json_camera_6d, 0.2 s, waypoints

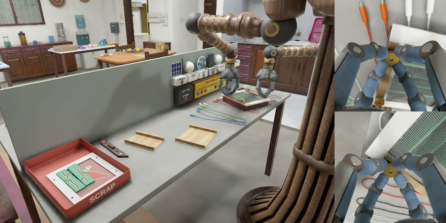R 674 -123 1557, 3 92 40, -36 -36 86, 20, tips 0 -20 178, 21 -2 177, 3 20 177, -19 1 177. L 435 -134 1601, 3 92 40, 12 -40 91, 20, tips 0 24 178, 20 2 177, 2 -16 176, -20 0 178. Base. Camera 1397, -3 -92 -39
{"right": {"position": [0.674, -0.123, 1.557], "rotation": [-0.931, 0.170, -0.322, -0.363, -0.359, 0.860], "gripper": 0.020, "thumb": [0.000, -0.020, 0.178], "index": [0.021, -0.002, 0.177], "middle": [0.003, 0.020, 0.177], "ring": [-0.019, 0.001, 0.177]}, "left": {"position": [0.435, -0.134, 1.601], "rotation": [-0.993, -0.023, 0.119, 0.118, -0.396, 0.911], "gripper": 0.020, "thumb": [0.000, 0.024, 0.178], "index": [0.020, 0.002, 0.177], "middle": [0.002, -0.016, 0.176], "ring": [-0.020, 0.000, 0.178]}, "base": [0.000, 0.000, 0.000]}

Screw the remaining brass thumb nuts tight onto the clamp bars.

{"right": {"position": [0.673, -0.124, 1.558], "rotation": [-0.927, 0.169, -0.334, -0.373, -0.353, 0.858], "gripper": 0.006, "thumb": [0.001, -0.011, 0.173], "index": [0.007, 0.007, 0.169], "middle": [-0.006, 0.009, 0.171], "ring": [-0.009, -0.005, 0.172]}, "left": {"position": [0.435, -0.135, 1.601], "rotation": [-0.994, -0.018, 0.108, 0.106, -0.392, 0.914], "gripper": 0.006, "thumb": [0.000, 0.012, 0.172], "index": [0.007, 0.008, 0.170], "middle": [0.002, -0.010, 0.173], "ring": [-0.008, -0.002, 0.171]}, "base": [0.000, 0.000, 0.000]}
